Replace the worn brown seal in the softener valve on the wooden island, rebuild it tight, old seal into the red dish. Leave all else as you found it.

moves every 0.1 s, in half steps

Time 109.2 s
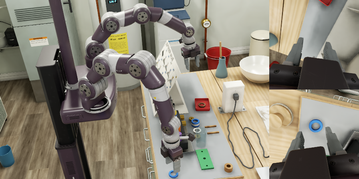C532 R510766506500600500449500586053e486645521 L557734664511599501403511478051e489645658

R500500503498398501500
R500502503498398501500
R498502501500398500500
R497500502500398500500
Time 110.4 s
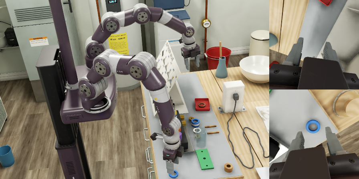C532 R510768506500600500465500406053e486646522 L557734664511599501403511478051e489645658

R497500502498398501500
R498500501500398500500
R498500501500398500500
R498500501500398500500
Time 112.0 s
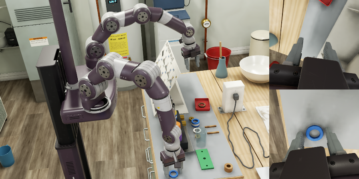C532 R510779507500600500595500531053e490655520 L557734664511599501403511478051e489645658

R498502501
hold
hold
R498498501
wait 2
R500498500
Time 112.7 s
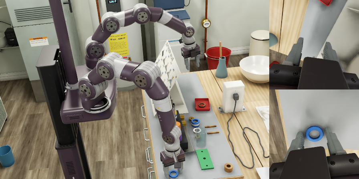C532 R510779507500600500595500531053e490656520 L557734664511599501403511478051e489645658

hold
hold
hold
R498498501500500500483
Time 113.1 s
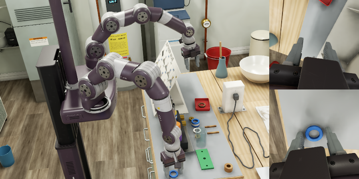C532 R510779507500600500595500531051e490656520 L557734664511599501403511478051e489644658

hold
hold
hold
R497488502500500500495
R497472502
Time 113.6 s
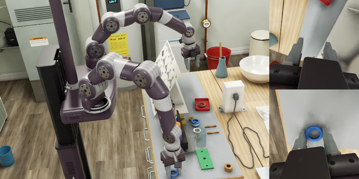C532 R510778507500600500595500531040e490655520 L557734664511599501403511478051e489645658

R498444514
R500418536500504500500
R502406564500506500500
R505412590501508502500
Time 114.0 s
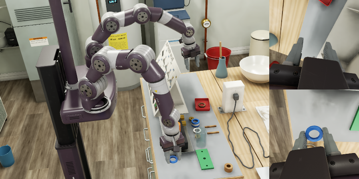C532 R511761516501600499596499528040e486642528 L557734664511599501403511478051e489644658

R507424606501510502500
R507432613503510500500
R506434615503510500500
R506436615504510502500
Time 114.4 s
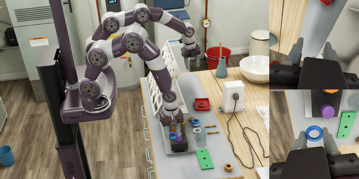C532 R513748536501600498598499522040e481629544 L557734664511599501403511478051e489645658

R505440618504512502500
R507442619504512502500
R508446621503510500500
R508452623503510500500
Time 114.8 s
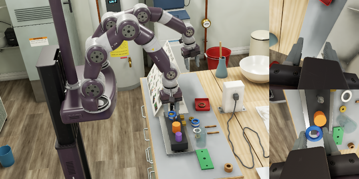C532 R516735563501600498599500513040e475622559 L557734664511599501403511478051e489645658

R509460622504510502500
R512468623504510502500
R509482602503508500500
R504498570503506500500
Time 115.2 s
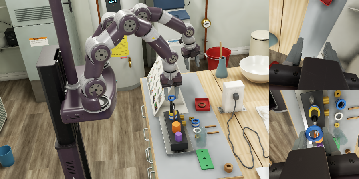C532 R519730586500600499600500507040e474621570 L557734664511599501403511478051e489645658

R501506537503504500500
hold
R498500501
hold
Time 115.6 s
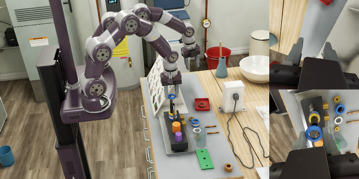C532 R519731589500600500600500506040e475622573 L557734664511599501403511478051e489644658

hold
hold
R497514500
R499532498
R499542498
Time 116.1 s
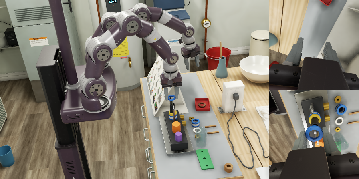C532 R519734589500600500600500506040e476624573 L557734664511599501403511478051e489645658

R498544497
R498538497
R498530497
R497528500
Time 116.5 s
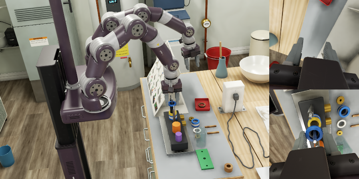C532 R519742588500600500600500506040e481628575 L557734664511599501403511478051e489644658

R497532500
R496534498
R498536497
R496534498
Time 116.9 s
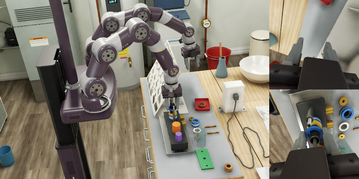C532 R519750588500600500600500506040e484633576 L557734664511599501403511478051e489644658

R496528498
R496514498
hold
hold
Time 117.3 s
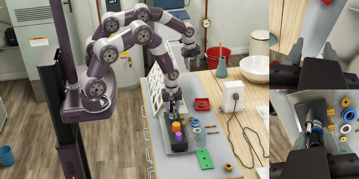C532 R519754588500600500600500506040e486636577 L557734664511599501403511478051e489644658

R496500498500500500515
hold
R499498498
hold
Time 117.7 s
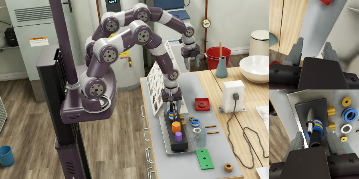C532 R519754588500600500600500506055e486636577 L557734664511599501403511478051e489644658

R500494500
R498480501
R497460500
R497432500
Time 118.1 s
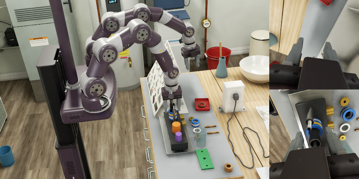C532 R519750588500600500600500506055e484633576 L557734664511599501403511478051e489644658

R500410497
R512406493
R529416485
R566446471
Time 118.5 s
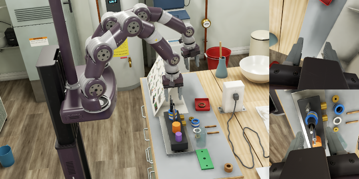C532 R522732587501600500600499506055e477623572 L557734664511599501403511478051e489645658

R599482458
R610520452
R600550455
R570584466
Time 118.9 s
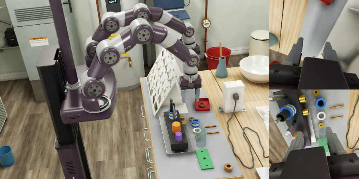C532 R541732579499600500600501505055e490633568 L557734664511599501403511478051e489645658

R541608478
R517620489
R505618496
R499592498
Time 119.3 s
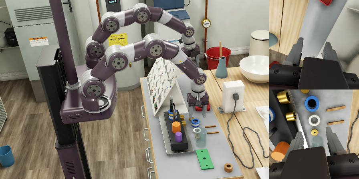C532 R549758575499600500600501505055e500651568 L557734664511599501403511478051e489644658

R498560497
R496528498
R497508500
hold
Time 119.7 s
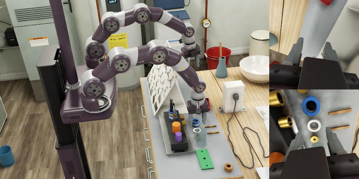C532 R549766575500600500600500506055e502656568 L557734664511599501403511478051e489644658

hold
R499516498
R499534498
R497546500
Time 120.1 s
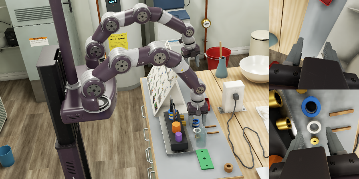C532 R549769575500600500600500506055e503659568 L557734664511599501403511478051e489644658

R496548498
R497540500
R497528500
R497514500
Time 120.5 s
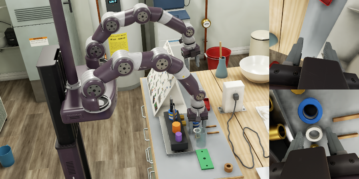C532 R549778575500600500600500506055e505666569 L557734664511599501403511478051e489644658

hold
hold
hold
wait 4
R498498497500500500479
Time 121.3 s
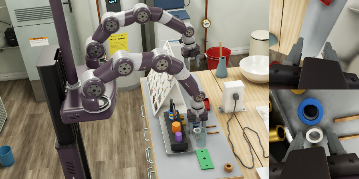C532 R549779575500600500600500506055e505667569 L557734664511599501403511478051e489644658

hold
hold
hold
R498488501500500500493
R498470501500500500504
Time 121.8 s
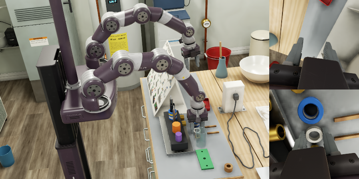C532 R549778575500600500600500506039e505666569 L557734664511599501403511478051e489644658

R497440500
R497406500
R497382500
R497370500
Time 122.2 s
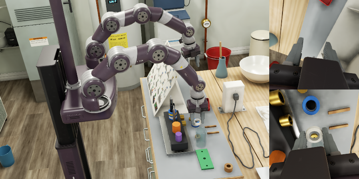C532 R549761575501600500600499506039e501652568 L557734664511599501403511478051e489644658

R491370502
R484370505
R460388516
R425418533
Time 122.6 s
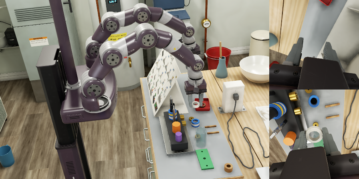C532 R545735577501600500600499505039e490634567 L557734664511599501403511478051e489644658

R398454544
R386482549
R401498542
R428502531
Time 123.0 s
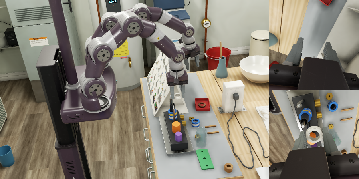C532 R524730586501600499600499505039e476623571 L557734664511599501403511478051e489644658

R460502516
R482500506
hold
hold
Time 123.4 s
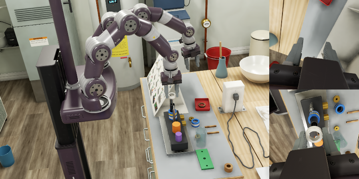C532 R519730588500600500600500506039e474622572 L557734664511599501403511478051e489645658

hold
R496512498
R497530500e522512508 Le503504500
R497544500
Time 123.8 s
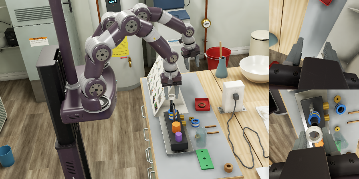C532 R519733588500600500600500506039e476623573 L557734664511599501403511478051e489645658

R499548498
R498540497
R499528498
R497524500
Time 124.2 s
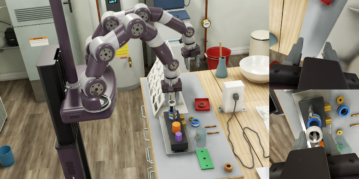C532 R519742588500600500600500506039e480628575 L557734664511599501403511478051e489645658

R497528500
R496532498
R496532498
R496530498
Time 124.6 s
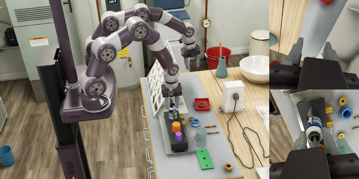C532 R519747589500600500600500506039e484632576 L557734664511599501403511478051e489645658

R496524498
R496516498
hold
hold
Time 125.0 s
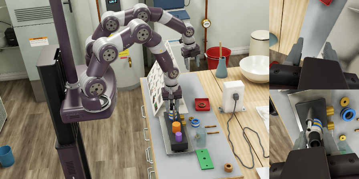C532 R519752589500600500600500506039e485634577 L557734664511599501403511478051e489644658

R496498498500500500514
hold
hold
hold
R500496500
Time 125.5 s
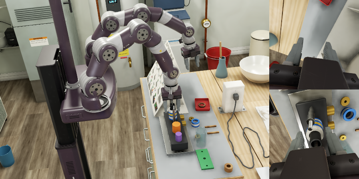C532 R519752588500600500600500506053e485634577 L557734664511599501403511478051e489645658

R500484500
R499464498
R497438500
R499420498
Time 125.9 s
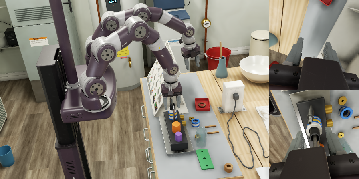C532 R519745588500600500600500506053e482630575 L557734664511599501403511478051e489645658

R510412500
R527420499
R564450501
R598482502
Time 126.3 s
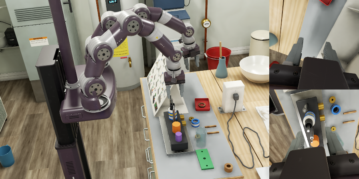C532 R526729588501600500600499505053e478624573 L557734664511599501403511478051e489645658

R609518503
R599546504
R571576500
R542600498
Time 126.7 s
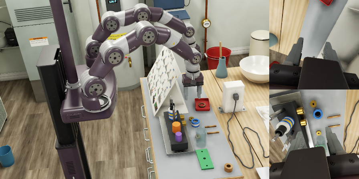C532 R546738589499600499600501505053e493638574 L557734664511599501403511478051e489645658

R517610499
R506604501
R500580500
R499552498
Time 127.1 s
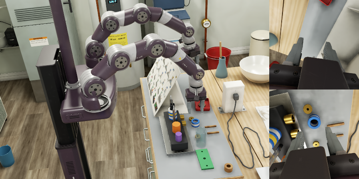C532 R549757589499600499600501505053e500653576 L557734664511599501403511478051e489644658

R499524498
hold
R497498500
hold
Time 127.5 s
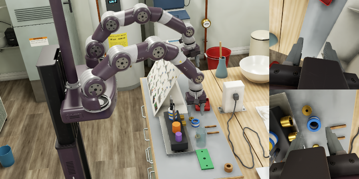C532 R549762589500600500600500505053e501655576 L557734664511599501403511478051e489644658

R497500500
R499510498
R497524500
R497544500
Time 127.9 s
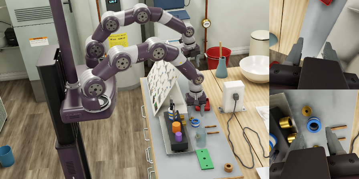C532 R549764589500600500600500506053e501657576 L557734664511599501403511478051e489644658

R496558498
R497554500
R497542500
R497530500
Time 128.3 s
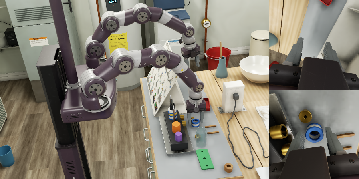C532 R549775589500600500600500506053e504666577 L557734664511599501403511478051e489644658

R498520497
R499510498
hold
R497500500
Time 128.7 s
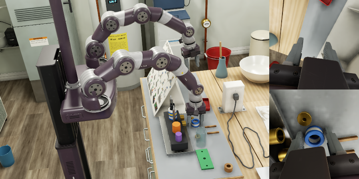C532 R549779589500600500600500506053e504669577 L557734664511599501403511478051e489644658

hold
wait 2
R497498500500500500483
hold
hold
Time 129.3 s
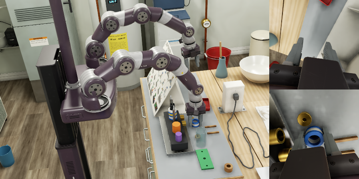C532 R549779589500600500600500506041e504669577 L557734664511599501403511478051e489644658

hold
R499488498
R499472498500500500493
R499442498502500499504
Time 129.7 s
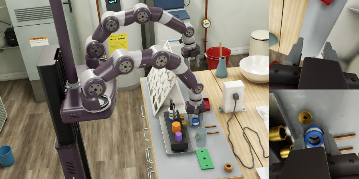C532 R549775589500600500600500506041e504667577 L557734664511599501403511478051e489644658

R497410500
R496386498
R497374500
R494370499500500503500
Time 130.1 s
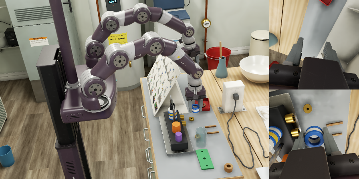C532 R549752589501600501600499506041e499650575 L557734664511599501403511478051e489644658

R487372500
R463388498
R428412495
R398446496
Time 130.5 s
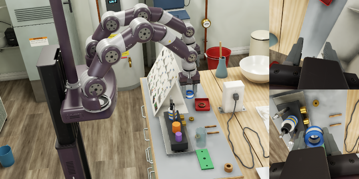C532 R539731589501600501600499505041e487632573 L557734664511599501403511478051e489645658

R385476496
R395496496
R425500495
R458500498
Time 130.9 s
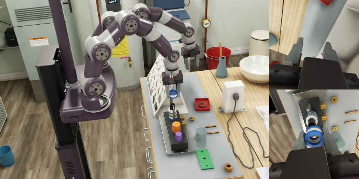C532 R520730588501600500600499506041e475622572 L557734664511599501403511478051e489645658

R482500499
R494500499
hold
hold
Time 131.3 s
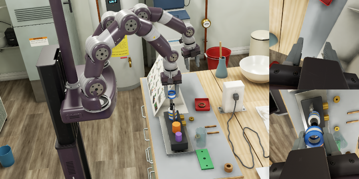C532 R519730589500600500600500506041e474622572 L557734664511599501403511478051e489645658

R497514500
R499532498
R499546498
R499548498
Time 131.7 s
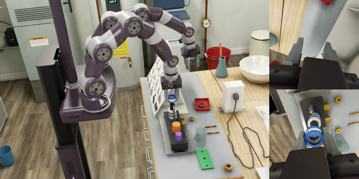C532 R519738588500600500600500506041e477625573 L557734664511599501403511478051e489645658

R499540498
R499530498
R496528498
R497528500
